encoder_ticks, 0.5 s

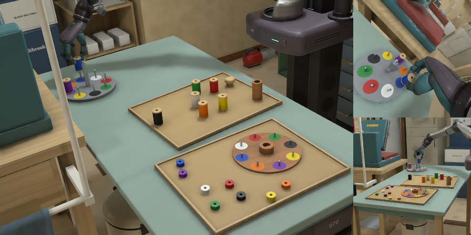R joints 51 75 36 37 -5 50 -57, 675 -390 877, 0 1 -100, 98 22 0, 22, tips 15 29 124, 24 66 125, 6 65 124, -11 43 56, -22 41 51. Torso joints 676. Base. Camera 1058 1156 1501, -38 -77 -51, -87 49 -10
2631,2905,2461,2472,1996,2614,1395,22,15,29,124,24,66,125,6,65,124,-11,43,56,-22,41,51,676,0,0,2048

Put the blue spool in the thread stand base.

2630,2917,2461,2468,1997,2608,1389,7,17,38,122,23,60,123,6,62,123,-11,43,55,-21,41,52,676,0,0,2048
